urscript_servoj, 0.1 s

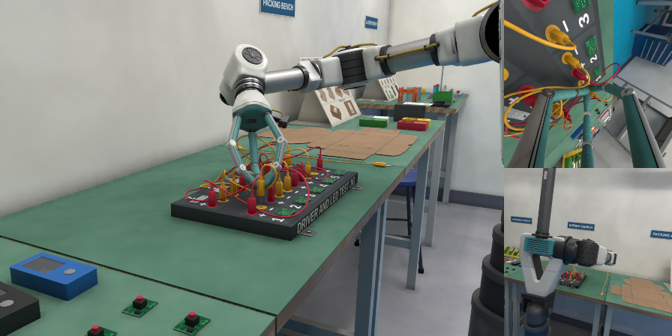R joints 84 19 -89 82 -58 65 112, 452 208 865, -41 61 -67, -32 60 74, 1, tips 0 -3 197, 9 3 199, -9 2 199. Torso joints 252. Base. Camera 107 947 1102, 42 -87 -25, -90 -44 1
servoj([1.4645, 0.3280, -1.5483, 1.4355, -1.0053, 1.1332, 1.9518])
rq_move(253)
set_thumb([0.000, -0.003, 0.197])
set_index([0.009, 0.003, 0.199])
set_middle([-0.009, 0.002, 0.199])
set_torso([0.252])
set_base([0.000, 0.000, 0.0000])

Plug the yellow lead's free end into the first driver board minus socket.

servoj([1.4604, 0.3222, -1.5527, 1.4352, -1.0102, 1.1253, 1.9546])
rq_move(255)
set_thumb([0.000, 0.002, 0.195])
set_index([-0.004, -0.002, 0.194])
set_middle([0.006, -0.003, 0.194])
